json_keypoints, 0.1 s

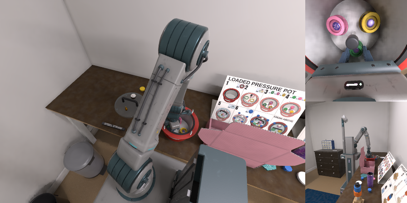R 1 -336 46, 1 -1 -100, -61 79 -1, 40. Base. Head -68 50. Camera -47 56 768, 24 -58 -77, -93 -37 -1
{"arm": {"points": [0.3, -335.6, 165.6, 19.3, -359.7, 45.8, -17.2, -312.7, 45.4]}, "base": [0.0, 0.0, 0.000], "head": [-1.187, 0.873]}

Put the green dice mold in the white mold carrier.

{"arm": {"points": [0.2, -336.1, 165.4, 23.5, -365.6, 45.7, -21.6, -307.5, 45.1]}, "head": [-1.184, 0.873]}
